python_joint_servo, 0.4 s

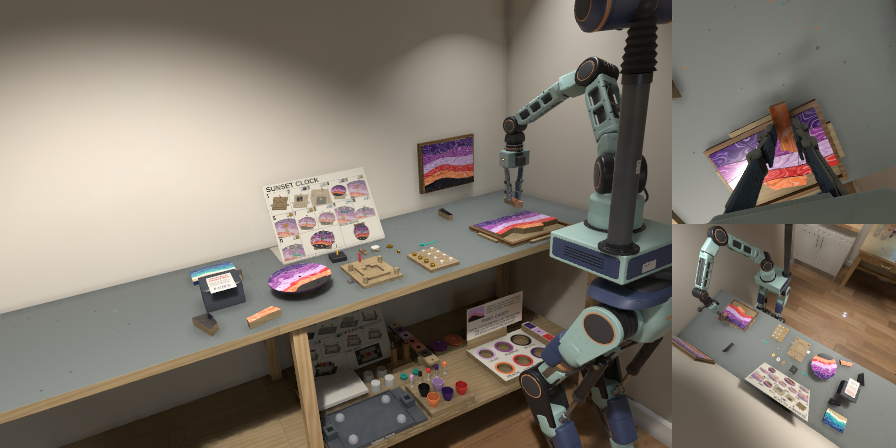R joints 41 43 38 91 -30 57 17, 553 -142 99, 0 0 -100, -19 -98 0, 27. Torso joints 363. Base. Camera -758 1149 648, 88 -35 -33, -40 -91 -11
arm.servo_j([0.718, 0.745, 0.662, 1.584, -0.518, 0.994, 0.298])
arm.gripper.move(0.027)
torso.move(0.363)
base.move(0.000, 0.000, 0.000)

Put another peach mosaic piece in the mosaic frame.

arm.servo_j([0.759, 0.538, 0.535, 1.870, -0.354, 0.835, 0.907])
arm.gripper.move(0.001)
